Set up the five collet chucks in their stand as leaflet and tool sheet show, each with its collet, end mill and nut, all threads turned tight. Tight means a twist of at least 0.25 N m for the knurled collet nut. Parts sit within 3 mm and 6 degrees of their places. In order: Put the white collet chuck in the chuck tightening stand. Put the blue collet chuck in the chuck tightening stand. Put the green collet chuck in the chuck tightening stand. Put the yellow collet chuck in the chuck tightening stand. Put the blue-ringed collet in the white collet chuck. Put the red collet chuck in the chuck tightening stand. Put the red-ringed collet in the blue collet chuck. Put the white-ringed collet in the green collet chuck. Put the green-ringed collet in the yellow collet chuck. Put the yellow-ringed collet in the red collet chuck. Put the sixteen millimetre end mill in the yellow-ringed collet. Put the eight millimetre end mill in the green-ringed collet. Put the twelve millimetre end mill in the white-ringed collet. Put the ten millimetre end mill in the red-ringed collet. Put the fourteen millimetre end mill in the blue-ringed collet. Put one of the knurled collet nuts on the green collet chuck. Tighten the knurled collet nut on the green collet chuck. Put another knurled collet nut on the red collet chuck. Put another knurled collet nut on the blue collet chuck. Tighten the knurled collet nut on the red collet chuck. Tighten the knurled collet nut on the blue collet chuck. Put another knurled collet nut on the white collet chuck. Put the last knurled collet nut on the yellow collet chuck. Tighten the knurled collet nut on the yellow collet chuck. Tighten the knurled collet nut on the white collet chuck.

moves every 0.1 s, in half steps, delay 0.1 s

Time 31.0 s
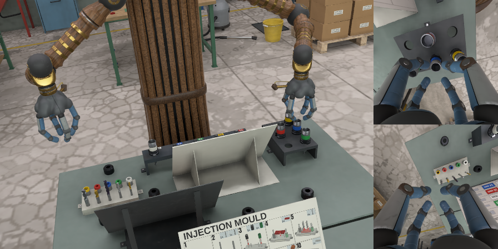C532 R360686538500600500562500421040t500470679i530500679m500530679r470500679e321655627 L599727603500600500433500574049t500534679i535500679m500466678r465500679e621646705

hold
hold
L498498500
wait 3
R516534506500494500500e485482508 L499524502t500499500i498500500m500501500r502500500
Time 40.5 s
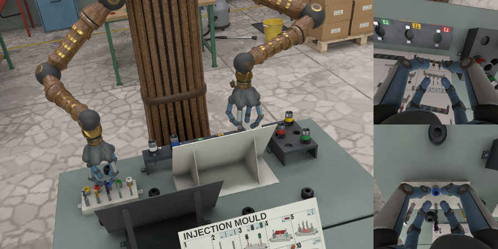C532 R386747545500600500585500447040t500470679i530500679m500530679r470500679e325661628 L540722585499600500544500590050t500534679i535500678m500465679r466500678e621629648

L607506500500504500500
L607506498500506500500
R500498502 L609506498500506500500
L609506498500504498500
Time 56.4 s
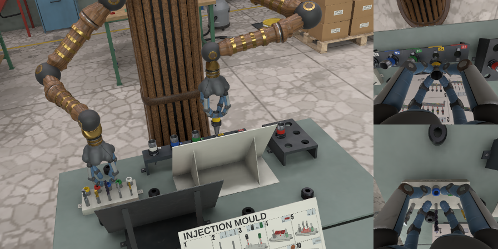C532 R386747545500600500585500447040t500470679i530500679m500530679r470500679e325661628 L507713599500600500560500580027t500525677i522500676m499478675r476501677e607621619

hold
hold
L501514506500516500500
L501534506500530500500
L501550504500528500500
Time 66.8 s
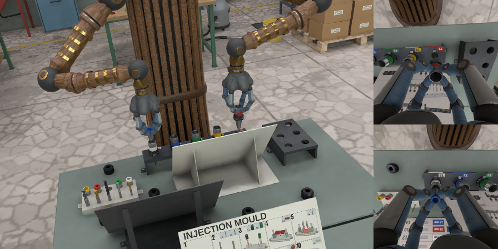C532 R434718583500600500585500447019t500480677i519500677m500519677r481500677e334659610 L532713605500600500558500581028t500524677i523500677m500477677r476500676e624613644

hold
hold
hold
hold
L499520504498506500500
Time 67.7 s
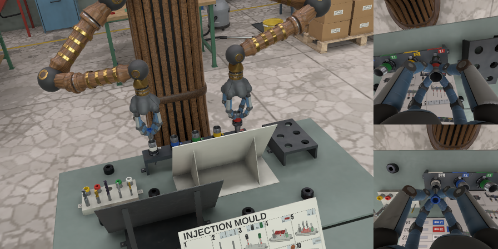C532 R434718583500600500585500447019t500480677i519500677m500519677r481500677e334659610 L532723606500600500564500577028t500524677i523500677m500477677r476500676e622618643

L500542502
L499530502
L499520502
L499508502
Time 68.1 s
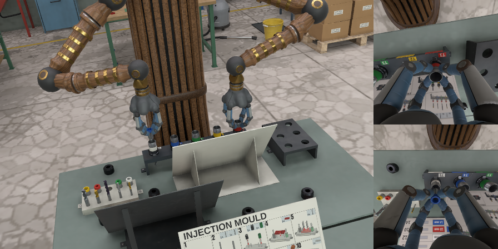C532 R434718583500600500585500447019t500480677i519500677m500519677r481500677e334659610 L532734605500600500564500577028t500524677i523500677m500477677r476500676e621624643

hold
Rt500524484r535496474
hold
R499500502 L500502502t500484490i475501485m501525485r524499485
R500514502 Lt500494497i491500496m500509496r509500496
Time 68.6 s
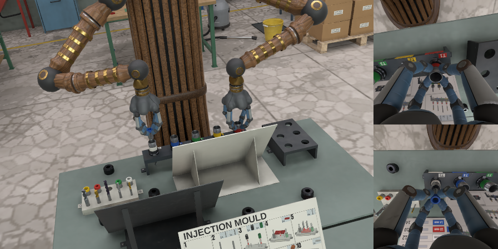C532 R434718583500600500585500447019t500480677i519500677m500519677r481500677e334659610 L532735605500600500564500577028t500524677i523500677m500477677r476500676e620625643

R500530502 Lt500501500i501500500m500499500r499500500
R500536502 Lt500501500i501500500m500499500r499500500
R500534502 L500496502t500502500i501500500m500499500r499500500
R500530502 L501472504t500502500i502500500m500498500r498500500
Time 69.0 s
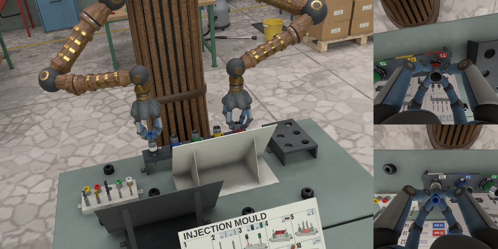C532 R434725583500600500585500447019t500480677i519500677m500519677r481500677e334661612 L532735605500600500564500577032t500526677i526500677m500475677r474500677e620625643

R500528502t500519488i477498486m499479487r528497481 L505444505t500505500i506500500m500494500r495500500
R500516502t500507497i492499496m500492497r510499495 L528424512500498500500t500506501i508500500m500492500r493500501
R500502502500498500500t500499500i501500500m500501500r499500500 L554422518i506500501m500494501r495500501e540422546
Rt500499500m500501500 L578434524500496500500t500508501i508500501m500492501r492500501e544414568
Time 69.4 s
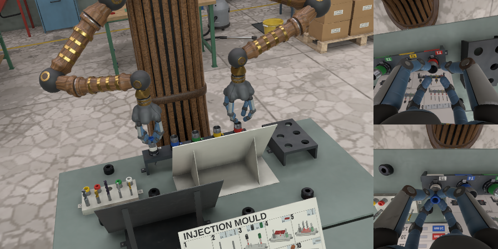C532 R434729583500600500585500447021t500479677i519500676m500519677r479500678e335662613 L536723607500600500564500577044t500532678i532500677m500468677r469500677e624618645

R501498504500500500500t500499499i502500500m500502499r499500499 L591450527500494500500i506500501m500494501r493500501
R499472502t500498499i503500501m500502499r499500499 L596460530500494500500t500505501
R491446498t500497499i504500500m500504499r497500499 L596464532500496500500
R463450476t500496500i505500500m500505500r496500500 L598464531500496500500
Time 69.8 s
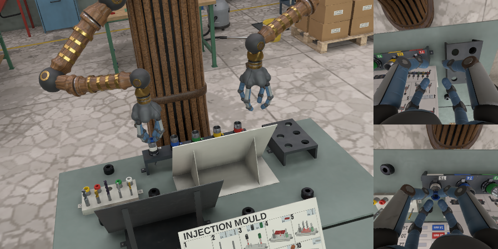C532 R434725582500600500585500447025t500477677i522500677m500522676r477500677e334661612 L556712612500600500561501579057t500538679i538500678m500462679r462500678e633601664

R434474457t500496501i506500501m500506501r495500501 L596464530502494500500e511424586
R417504446t500497502i505500502m500505502r496500502 L596464530502494500500e504422582
R414528443t500497502r497500502 L595464528500496498500
R414540445i502500501r498500501 L595464528500496498500
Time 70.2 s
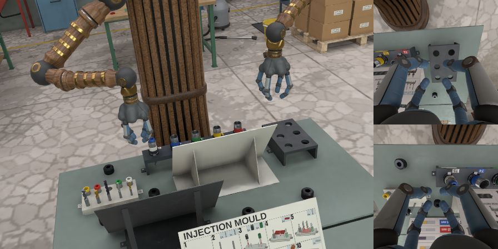C532 R420722573500600500585500447036t500472678i528500678m500528678r472500678e326654615 L577705618500600500558500582058t500539679i539500679m500462679r462500678e636584685

R414540445m500501501 L594464530500494500500
R417540446m500501501r499500500 L594466530500494500500
R418540444 L590468529500496500500
R418540444 L574472523502496500500e485460541
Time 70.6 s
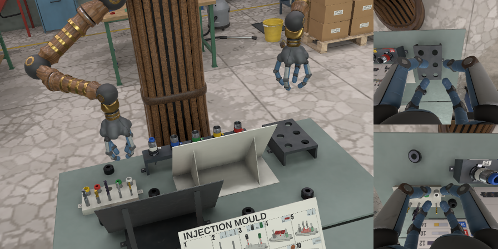C532 R402732561500600501585500448039t500470679i529500678m500529679r471500679e319649621 L598697624500600499555501584058t500539679i539500679m500462679r461500678e633571704

R417540446 L551480516e489470523
R417540446 L529488509500498498500e494486510
R422536449 L516492506
R438528460 L507496504
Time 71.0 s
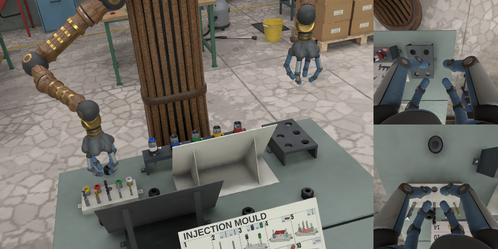C532 R384741548500600501585500448039t500470679i529500678m500530679r470500679e317646624 L608693627500600500553500585058t500539679i539500679m500462679r461500678e631565711

R456520472
R476512485
R488506493
hold
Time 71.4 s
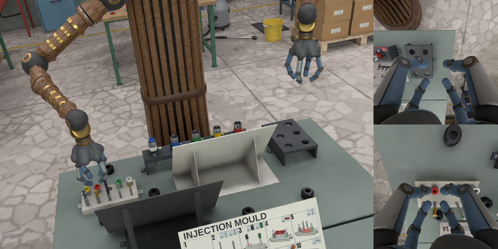C532 R376745543500600501585500447039t500470679i529500678m500530679r470500679e317646624 L609693627500600500553500585058t500539679i539500679m500462679r461500678e631565712

R496498501
R499498502
hold
hold
hold
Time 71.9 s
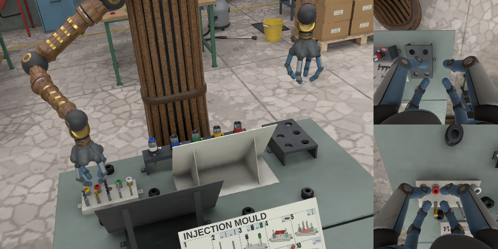C532 R376745542500600500585500447039t500470679i529500678m500530679r470500679e317646624 L609693627500600500553500585058t500539679i539500679m500462679r461500678e631565712

R500516502t500502499i499500499m500497499r502500499
R500532502t500506497i492500496m500491496r509500496
R500540502t500502499i498500499m500497499r503500499
R498540500t500505498i492500497m500492496r508500496
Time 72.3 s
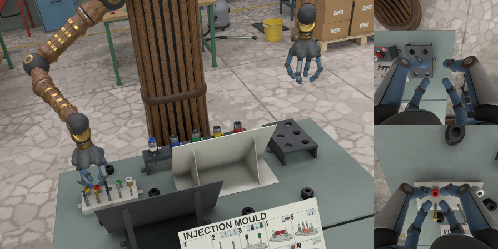C532 R376750542500600501585500447031t500474677i525500676m500525677r475500677e318648623 L609693627500600500553500585058t500539679i539500679m500462679r461500678e631565712

R499534502t500501502i501500503m500500502r500500502
R499524502t500506502i496500503m500494502r505500502
R500512502t500499500i500501500m500499500r500500501
Rt500513493i481500490m500481490r518500490
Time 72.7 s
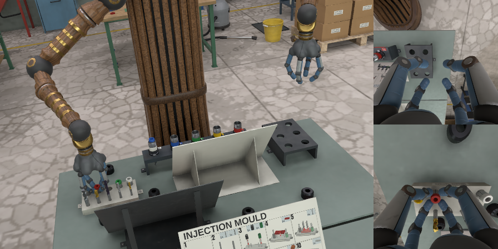C532 R376756542500600501585500448025t500478679i523500679m500522679r477500678e320651623 L609693627500600500553500585058t500539679i539500679m500462679r461500678e631565712

Rt500521487i469500480m500470480r531500480
R498498500t500522487i470500481m500471481r530500480
Rt500516492i479500488m500479488r522500487
Rr522499487
